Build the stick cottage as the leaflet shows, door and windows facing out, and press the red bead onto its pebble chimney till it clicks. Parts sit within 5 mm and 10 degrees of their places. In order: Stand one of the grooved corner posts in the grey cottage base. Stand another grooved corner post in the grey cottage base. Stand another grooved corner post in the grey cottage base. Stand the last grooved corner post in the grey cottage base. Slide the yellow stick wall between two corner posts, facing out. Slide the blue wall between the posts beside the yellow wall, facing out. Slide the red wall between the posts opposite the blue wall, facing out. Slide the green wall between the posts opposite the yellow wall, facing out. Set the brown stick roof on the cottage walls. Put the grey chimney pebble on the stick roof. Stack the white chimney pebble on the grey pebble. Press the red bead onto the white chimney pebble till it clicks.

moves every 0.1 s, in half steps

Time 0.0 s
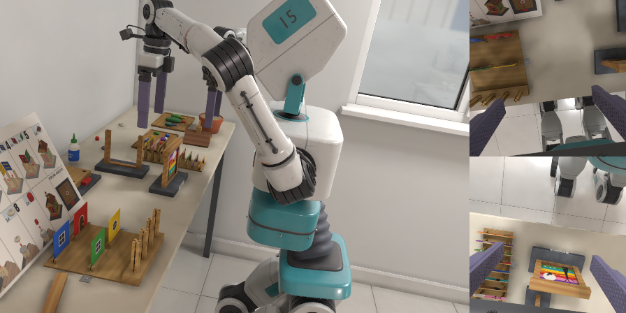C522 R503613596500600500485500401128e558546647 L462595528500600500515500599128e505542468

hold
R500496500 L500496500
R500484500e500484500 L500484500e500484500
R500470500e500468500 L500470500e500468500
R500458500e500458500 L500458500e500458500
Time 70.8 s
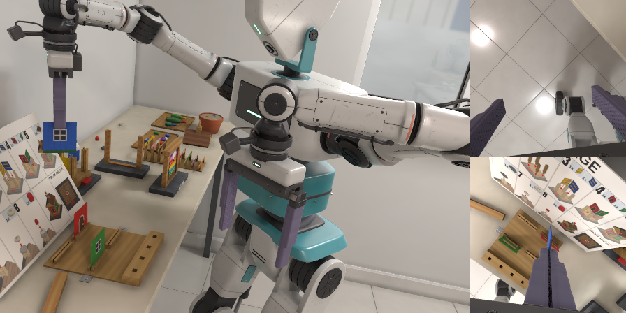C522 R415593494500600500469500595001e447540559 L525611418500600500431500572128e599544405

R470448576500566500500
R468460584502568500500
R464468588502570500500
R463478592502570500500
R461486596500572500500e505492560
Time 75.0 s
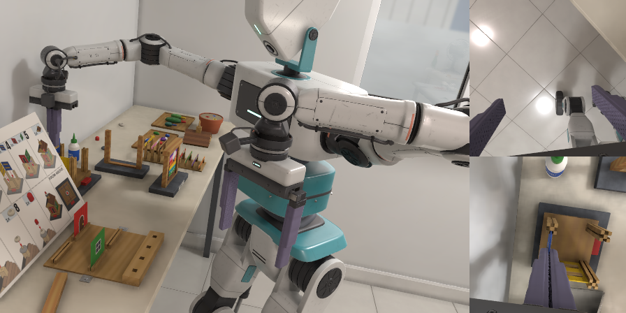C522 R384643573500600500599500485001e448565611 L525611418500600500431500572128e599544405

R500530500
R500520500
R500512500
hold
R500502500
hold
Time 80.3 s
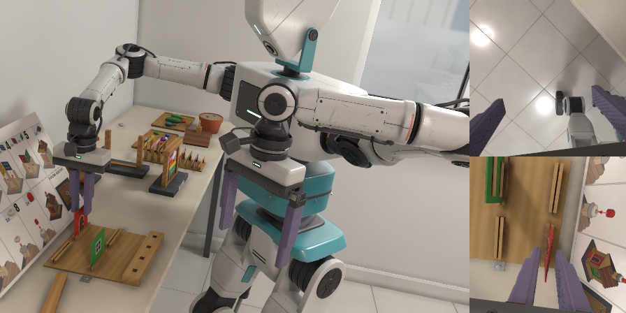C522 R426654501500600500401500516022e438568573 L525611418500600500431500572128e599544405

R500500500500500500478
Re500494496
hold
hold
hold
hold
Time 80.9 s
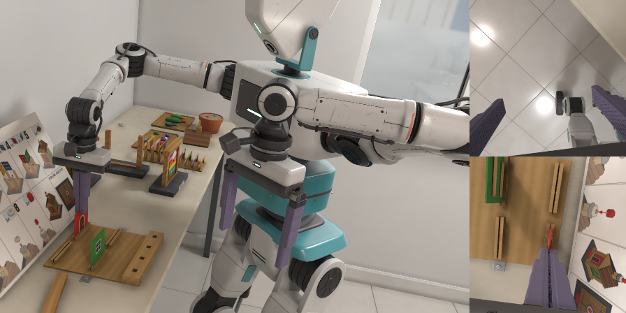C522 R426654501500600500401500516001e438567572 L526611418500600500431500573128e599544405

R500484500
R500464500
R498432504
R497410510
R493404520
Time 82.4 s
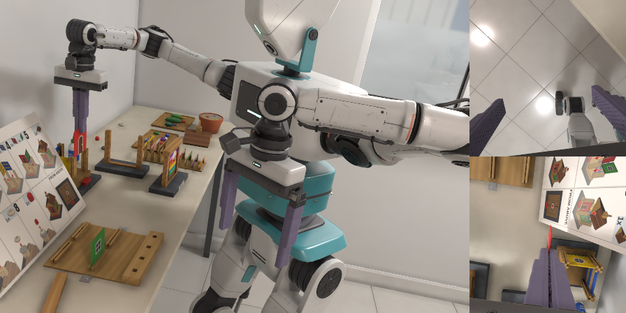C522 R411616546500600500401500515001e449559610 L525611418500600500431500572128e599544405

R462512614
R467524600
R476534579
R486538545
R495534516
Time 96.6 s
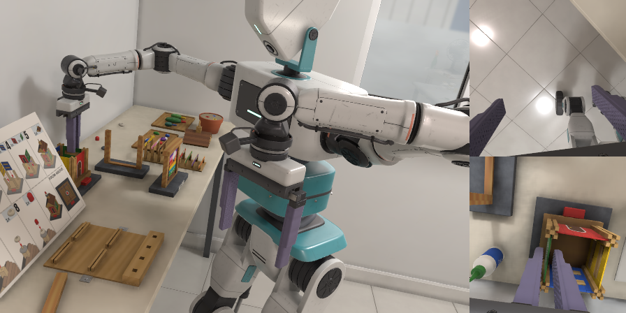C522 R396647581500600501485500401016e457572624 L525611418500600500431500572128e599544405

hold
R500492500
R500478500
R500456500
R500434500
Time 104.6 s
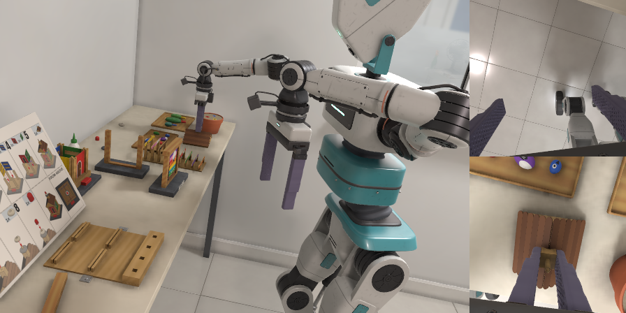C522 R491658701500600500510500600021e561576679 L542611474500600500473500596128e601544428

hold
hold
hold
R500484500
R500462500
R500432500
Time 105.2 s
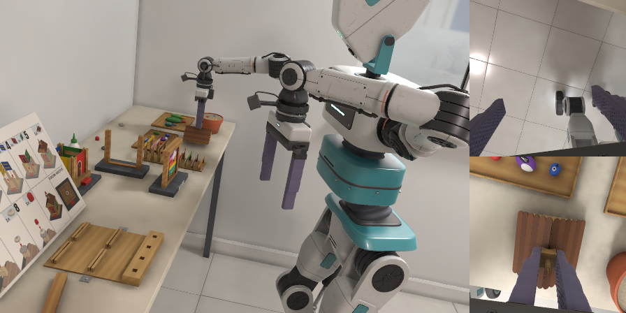C522 R491653701500600500509500600021e562574679 L542611474500600500473500596128e601544428

R500408500
R500396500
R500402498
R500426500
R500452500
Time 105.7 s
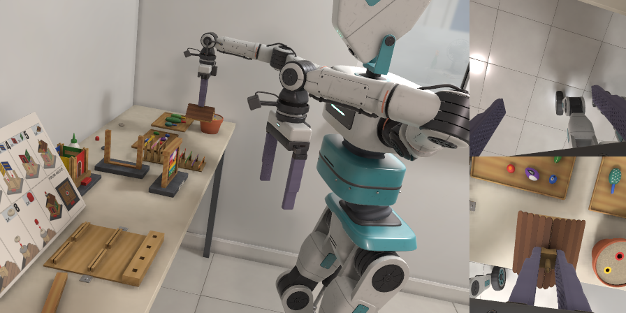C522 R491629701500600500509500600021e563566680 L542611473500600500473500596128e601544428

R500478500
hold
hold
hold
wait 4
B504500497
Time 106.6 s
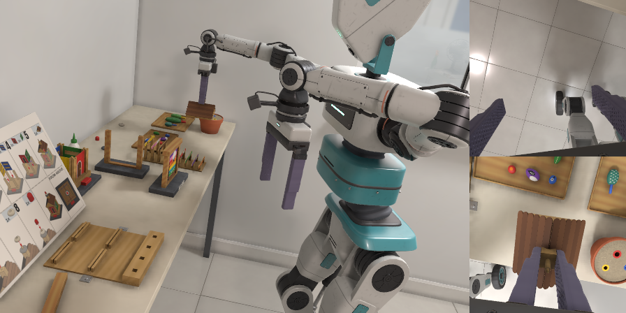C522 R491627701500600500510500600021e562566679 L542611474500600500473500596128e601544428

B514500487
R498502500 B527499472
R496504502498500500500 L494502502 B540498458
B551498449
R500504502 B557498442
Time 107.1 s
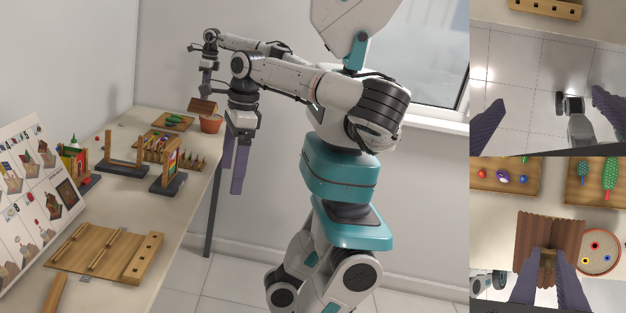C522 R493627718500600500523500597021e561566685 L511611485500600500487500599128e570544431

R500502500 B559497439
B558497441
B553497446
L500500500 B544498455
B532498467
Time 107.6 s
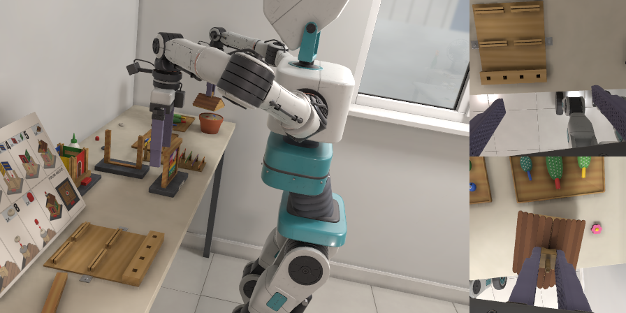C522 R499628741500600499542501591021e559566695 L470611509501600499507500600128e514544445

R502496498 B518499481
R500496498 L504498498 B508500496
L504498496 B512500512
L502500496 B526501527
R492504498 B542502540
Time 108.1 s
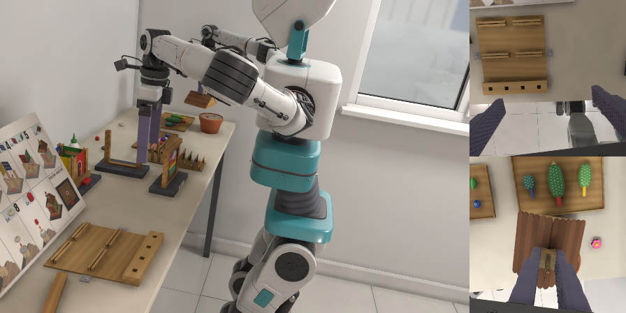C522 R483627740499600500539501592021e549566698 L463610507500600500504500600128e505544447

R490504499 L494504500 B552502549
R494500498 L498502498 B556502552
B552502548
B542502540
B528501527
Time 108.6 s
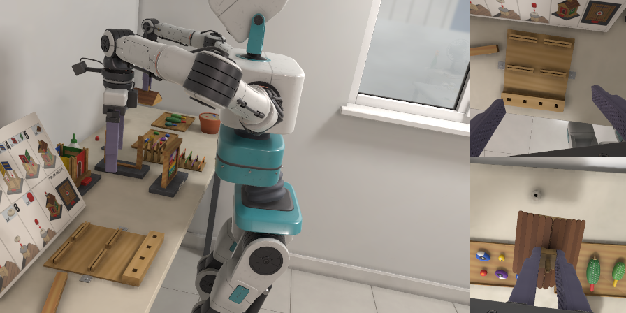C522 R425628725501600500523500597021e497566694 L446611492500600500486500599128e500544439

R506496502 B513500512
R508498504500500502500 L504498502
hold
hold
hold
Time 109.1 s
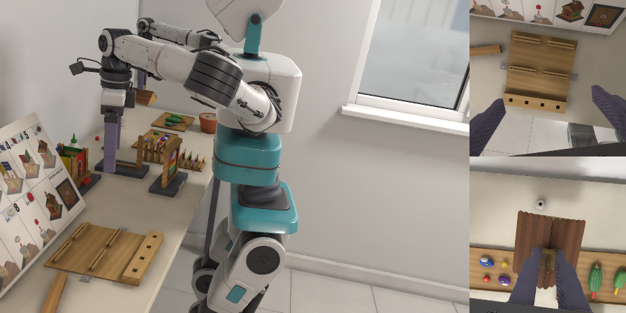C522 R423627724500600500522500598021e492566693 L446611491500600500485500599128e499544439

L498500500
hold
hold
hold
R500484500
R500466496
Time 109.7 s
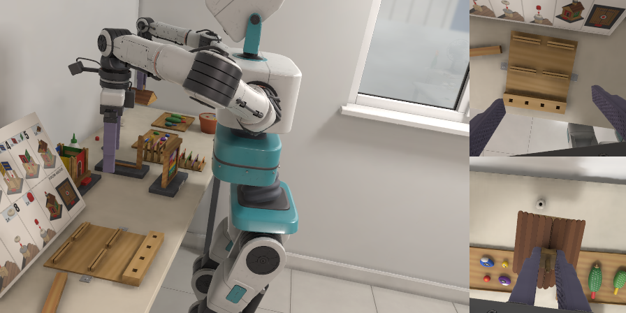C522 R423626724500600500522500598021e492565693 L446611492500600500485500599128e499544439

R495458476
R489462450
R486468419
R480474391
R478480377
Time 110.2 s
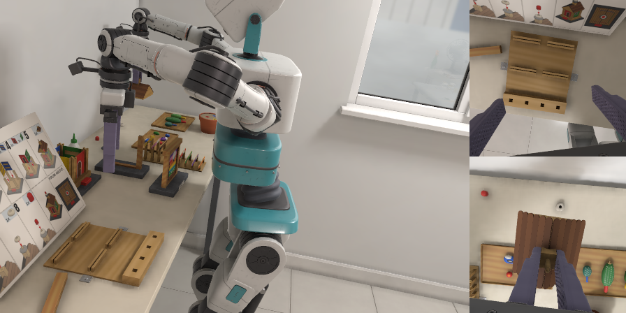C522 R420617707500600501522499598021e493563694 L446611492500600500485500599128e499544439

R475486373498498500500
R475490371498496498500
R475492371e469486478
R475496371498498500500e463484474
R475496373498498500500e458484468
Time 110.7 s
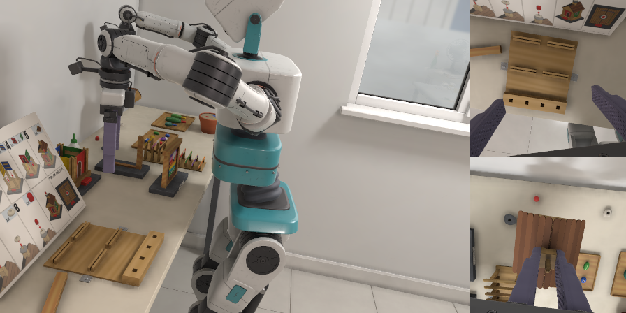C522 R413614672500600501520499598021e485560689 L446611491500600500485500599128e499544439

R475498373
R475500373500498500500
R477500371
R475500371498498500500
R475502373498496500500
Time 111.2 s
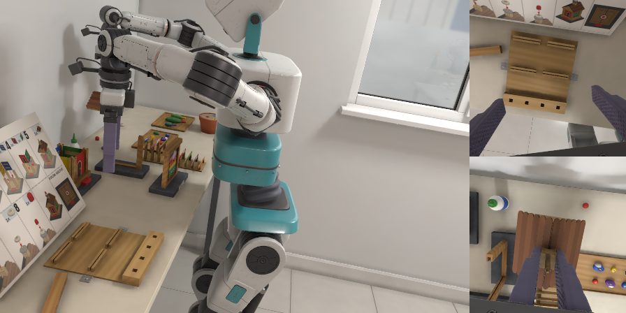C522 R407614637501600501518499598021e470556675 L446611491500600500485500599128e499544439

R475504373
R475504373e450488416
R475506373
R475508373498498502500
R476514375500496502500
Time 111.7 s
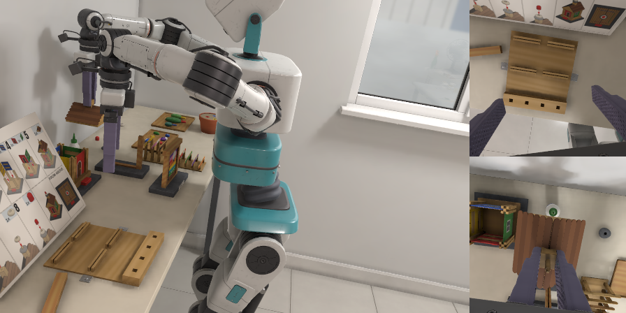C522 R400616602501600500516500599021e456555650 L446611491500600500485500599128e499544439

R476518377
R476526381
R481536399
R486544425
R490542460
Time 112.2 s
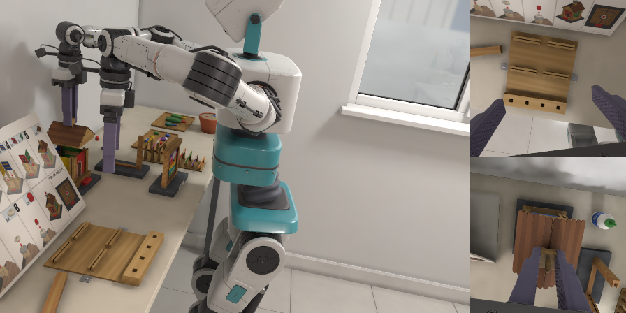C522 R395624573501600501515499599021e451560622 L446611491500600500485500599128e499544439

R495534488498498500500
R498520500
hold
hold
hold
hold
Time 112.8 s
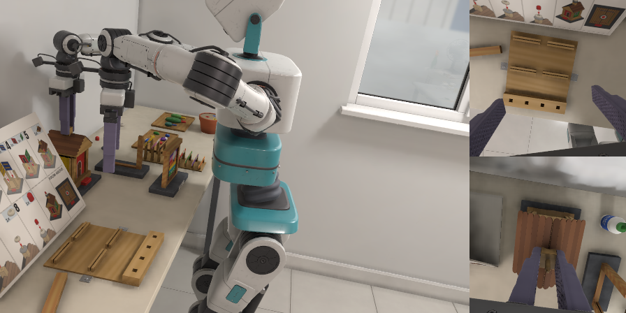C522 R394629571501600500514500599021e451563621 L446611491500600500485500599128e499544439

hold
R502498502
hold
R500498500
hold
hold
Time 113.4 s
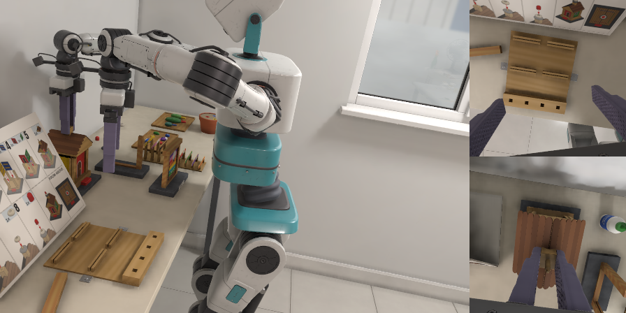C522 R395628571501600500514500599021e451563621 L446611491500600500485500599128e499544439

hold
R498502498
R496506498
R496508498502502502500
R498510498
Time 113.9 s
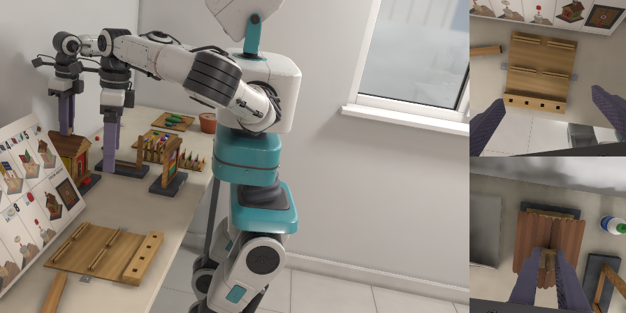C522 R394630571500600501515499599021e451563620 L446611491500600500485500599128e499544439

R500510498500500500500
R500510498
R500510500
R500508500
R500504500
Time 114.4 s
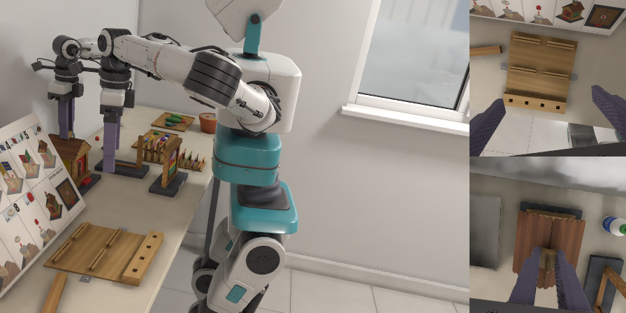C522 R394632571500600500515500599021e450564620 L446611491500600500485500599128e499544439

R500502500
hold
hold
R500502500500500500515
hold
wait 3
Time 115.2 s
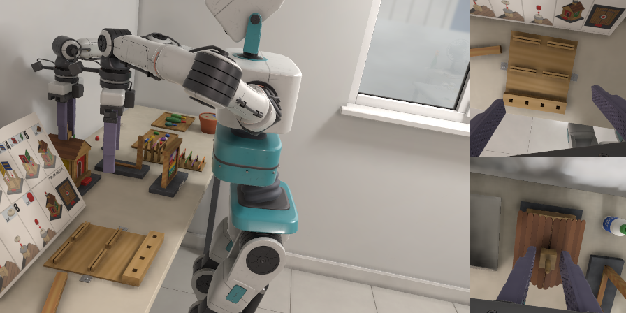C522 R394632571500600500515500599036e450565620 L446611491500600500485500599128e499544439

hold
R500490500
R500476500
R500454500
R500432500
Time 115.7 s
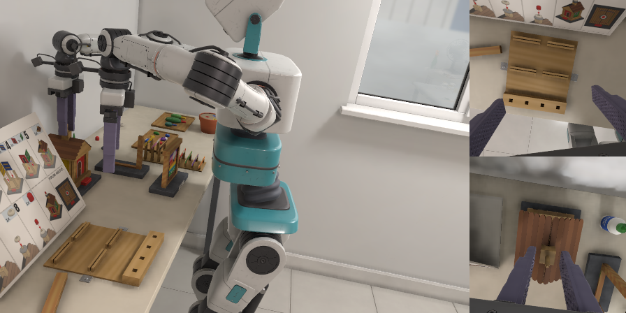C522 R394627571500600500515500599036e451562619 L446611491500600500485500599128e499544439

R503430516500498500500
R506448542500494500500
R510470576500486500504
R515486603500474500500
R520498617500462498511
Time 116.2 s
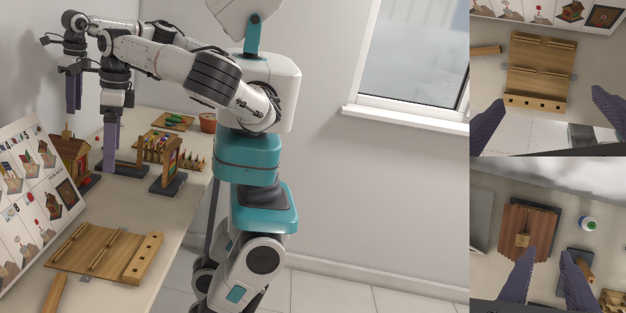C522 R396615586499600500504500600040e453555635 L446611491500600500485500599128e499544439

R520506621500452498500
R518514619500450498507
R518520615500450498500
R518528609502452498504e538510580
R517538603502454500500
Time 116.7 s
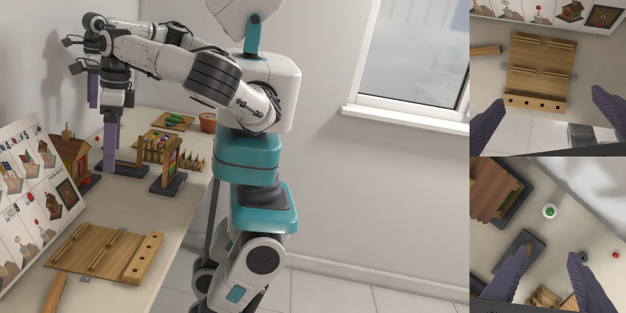C522 R401619618500600500459500591058e461558662 L446611492500600500485500599128e499544439

R515546595500454500500
R513556587500456498500
R512564573500458498500
R511570562500460500500
R509574550500464500500
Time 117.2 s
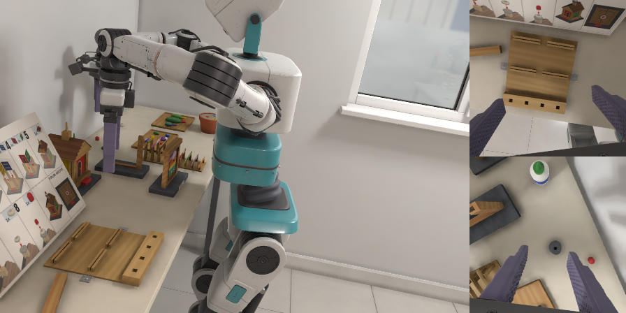C522 R405635640500600500426500567058e470566677 L446611491500600500485500599128e499544439

R504582540502466500500
R503590528500470500500
R503596518500480500500
R503584510500488500500
R500558504
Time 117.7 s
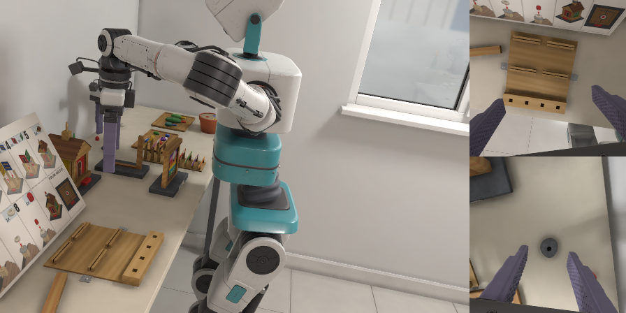C522 R406659647501600500412501548058e472576679 L446611492500600500485500599128e499544439

R500532502
R500512500
hold
hold
hold
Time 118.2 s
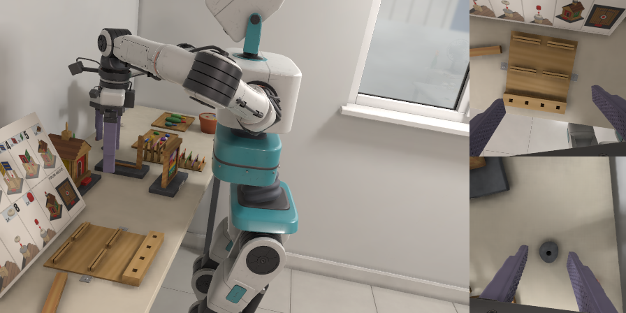C522 R406663647501600500412501548058e471578678 L446611491500600500485500599128e499544439

R498512502500502502490
R498528504500504502500
R500536502
R500532500
R500520500
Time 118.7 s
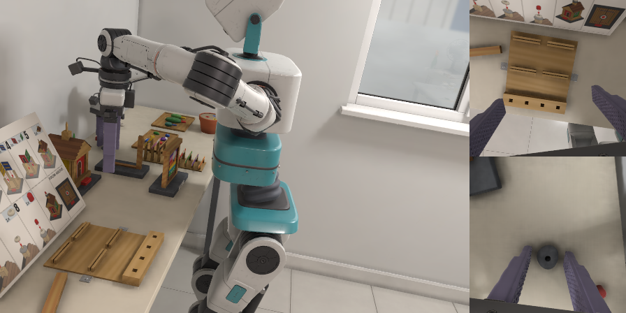C522 R405670648500600500413500549048e471581678 L446611491500600500485500599128e499544439

hold
hold
R500500500500500500460
R500500500500500500460
R500500500500500500469
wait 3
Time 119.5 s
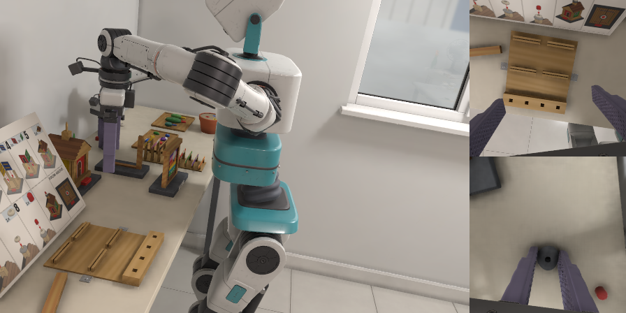C522 R406671648500600500413500549030e471581678 L446611491500600500485500599128e499544439

R500482500
R500460498e500476504
R498428496500498500500
R497402490
R497388480500494498500
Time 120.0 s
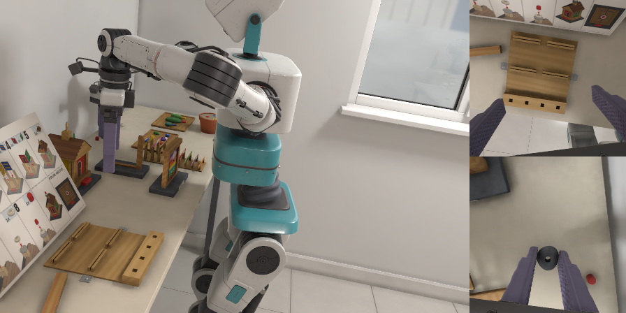C522 R405656647499600500413499549030e472575679 L446611491500600500485500599128e499544439

R496388468500490498500
R494396458500490498500
R493408450500492498500
R491422440500492500500
R489432433500490500500
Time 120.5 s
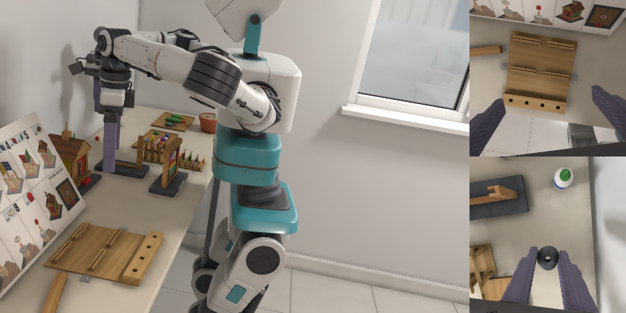C522 R404629635500600500409500541030e468565674 L446611491500600500485500599128e499544439

R488440423502490500500
R485446413500490500500e467464440
R485456405500490500500e464468430
R485464399500490500500
R482474389500490500500
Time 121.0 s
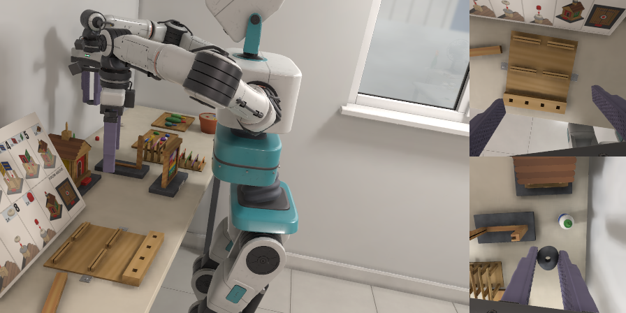C522 R400616610501600501405501532030e458557656 L446611491500600500485500599128e499544439

R480480379498490500500
R480490375498490502500
R482498377500490502500
R482506389
R485512409500496502500
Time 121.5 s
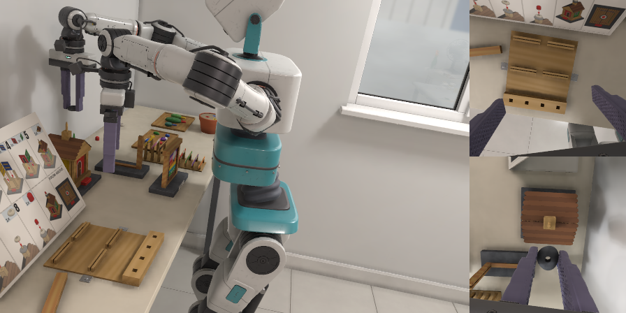C522 R395613578501600501403501524030e452556624 L446611491500600500485500599128e499544439

R491522446
R495526480
R498518498
hold
hold
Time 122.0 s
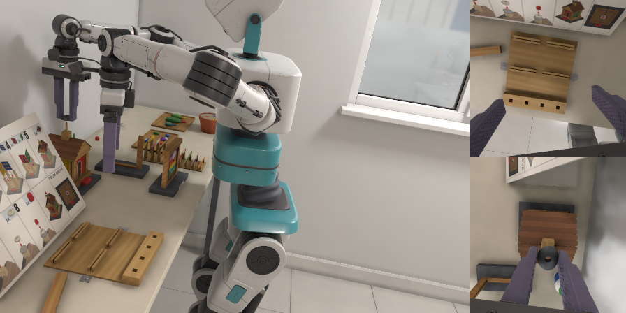C522 R394618571500600500403500523030e452559617 L446611492500600500485500599128e499544439

hold
R500502500
R500504500
R500508498
R500510498
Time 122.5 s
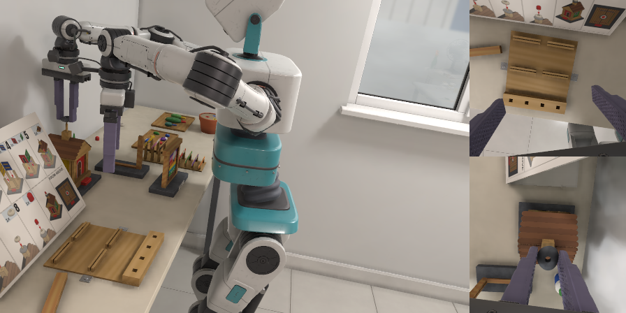C522 R394619570500600500403500523030e452559617 L446611491500600500485500599128e499544439

R500512500
R500512500
R500510500
R500510500
R500510502
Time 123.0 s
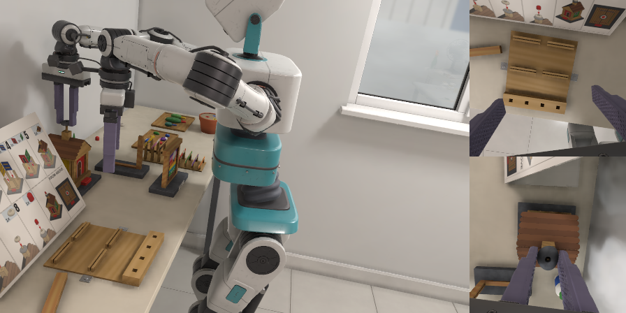C522 R394622570500600500403500523030e451561618 L446611491500600500485500599128e499544439

R500512500
R500512500
R500510500
R500510500
R500512500
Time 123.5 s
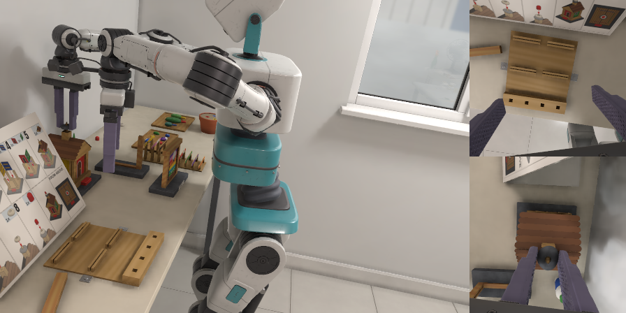C522 R394625570500600500403500523030e451562618 L446611491500600500485500599128e499544439

R500510500
R500508500
R500506500
hold
hold
hold
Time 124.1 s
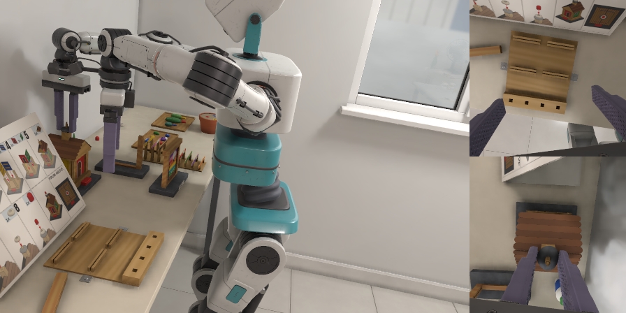C522 R394627570500600500403500523030e451563619 L446611491500600500485500599128e499544439

R500500500498500500515
hold
hold
hold
hold
hold
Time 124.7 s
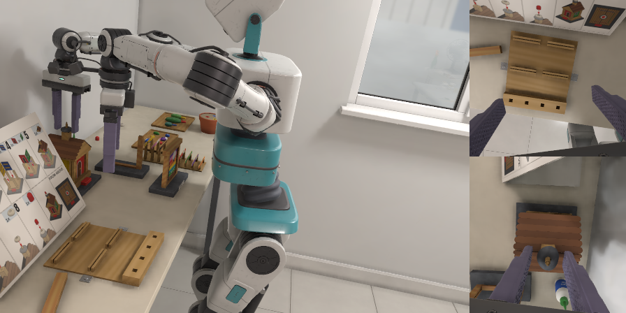C522 R394627570500600500403500523045e451563619 L446611491500600500485500599128e499544439

R500492500
R500476500
R502462506500502500500
R503458520
R502466548502510500500
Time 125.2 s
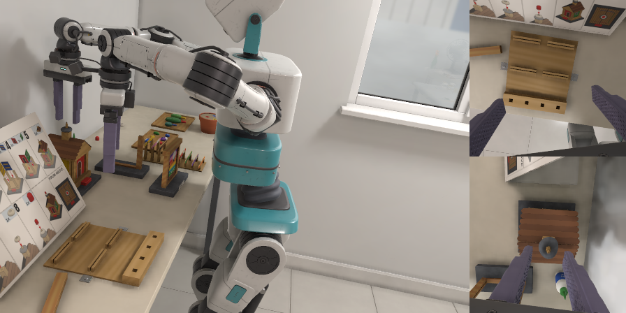C522 R394619573500600500403500525045e451560621 L446611491500600500485500599128e499544439

R504478582502524500500
R507490604500540502500
R510496612498560502500
R509500606500572502500
R507502592500576502500
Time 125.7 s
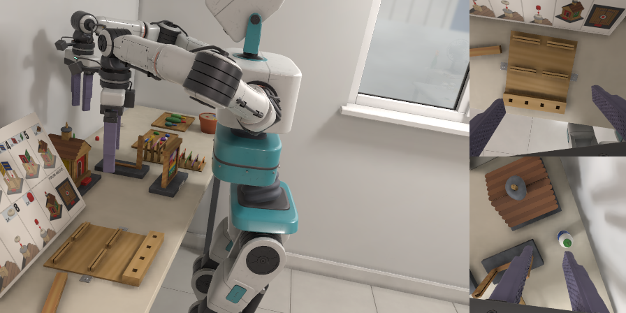C522 R396617601498600500427498569045e455557646 L446611492500600500485500599128e499544439

R506502580500576502503
R506500578498576502500
R506500578498576504500e529490557
R504502578498576504500
R506502576498576502504
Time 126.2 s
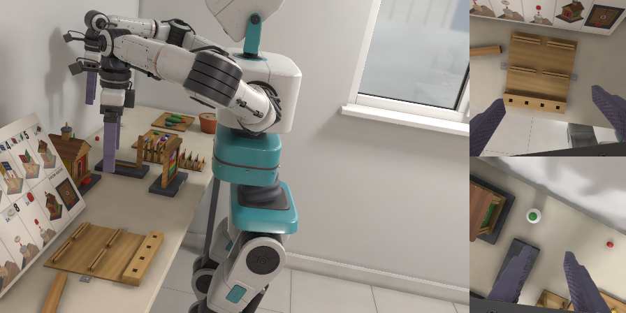C522 R398617622495600501491499600049e462556663 L446611491500600500485500599128e499544439

R506504576496578502500
R504504576496578504500
R506504576496576504500
R506506576496576504500
R506506578494576504500
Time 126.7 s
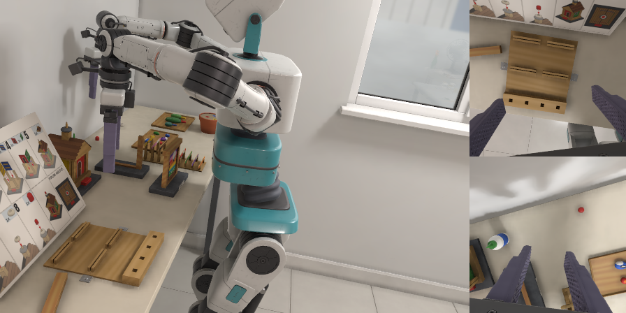C522 R399619643492600502560504580049e470557675 L446611491500600500485500599128e499544439

R504508578494576504500
R504508576494576504500
R506510576494576504500
R506512576494576504500e531502526
R506514576492576504500
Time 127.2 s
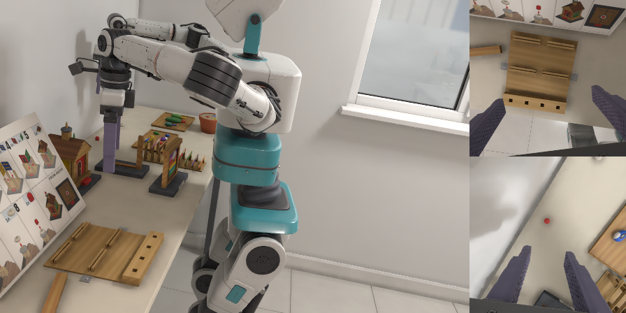C522 R400621664489599502597511520049e479560684 L446611491500600500485500599128e499544439

R504512576492576504500
R506514576492576504500
R506516574492574504500
R504518574490574505500
R504522574490576507500
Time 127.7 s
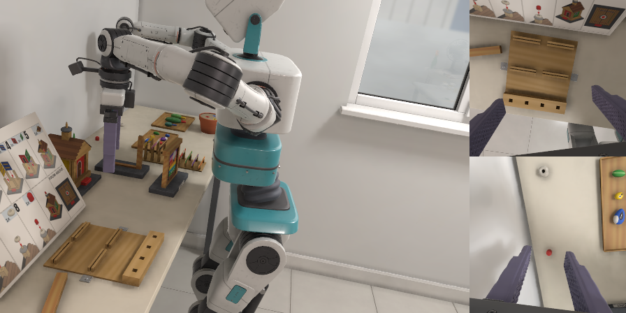C522 R402626685486599502585513450049e485563689 L446611491500600500485500599128e499544439

R506526572490576507500
R506526572490576505500
R504530570490576505500
R504536568488574507500
R506542568488572507500e506510506
